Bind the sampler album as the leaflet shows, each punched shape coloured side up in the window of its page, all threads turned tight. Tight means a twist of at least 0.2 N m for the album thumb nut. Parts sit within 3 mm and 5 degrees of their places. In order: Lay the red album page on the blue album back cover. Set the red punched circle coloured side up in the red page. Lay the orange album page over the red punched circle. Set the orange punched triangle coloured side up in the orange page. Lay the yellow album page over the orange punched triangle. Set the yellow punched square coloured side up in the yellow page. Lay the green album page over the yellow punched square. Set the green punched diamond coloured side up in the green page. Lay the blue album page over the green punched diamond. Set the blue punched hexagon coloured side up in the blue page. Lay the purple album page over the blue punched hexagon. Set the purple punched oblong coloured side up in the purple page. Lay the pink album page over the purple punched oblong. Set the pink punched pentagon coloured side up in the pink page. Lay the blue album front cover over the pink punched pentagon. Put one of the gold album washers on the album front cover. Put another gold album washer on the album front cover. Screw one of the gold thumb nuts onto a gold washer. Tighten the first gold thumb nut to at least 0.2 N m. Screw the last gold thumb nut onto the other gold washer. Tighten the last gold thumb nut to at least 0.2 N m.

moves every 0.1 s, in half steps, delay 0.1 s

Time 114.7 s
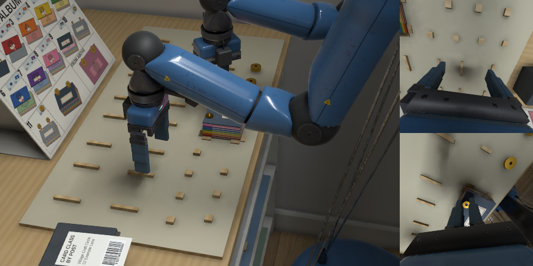C538 R511714566500600500592500539016e587676579 L477709503500600501470501405094e552674484

hold
hold
hold
R500502500
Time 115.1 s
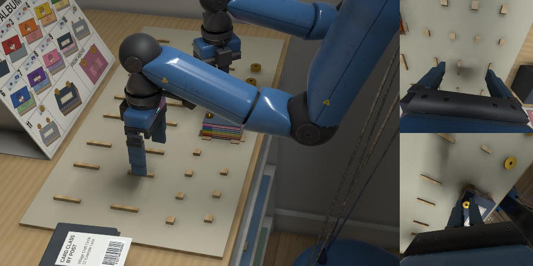C538 R511714566500600500592500539016e587676579 L477709502500600500470500405094e552674484

R499506502
R499510502
R500512500
R502510500
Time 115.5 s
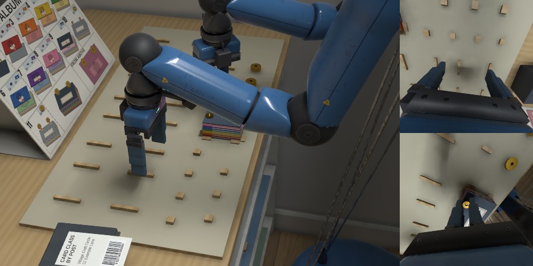C538 R511715566500600500592500539016e587676579 L477709502500600500470500405094e552674484

R502510500
R500508500
R500504500
hold
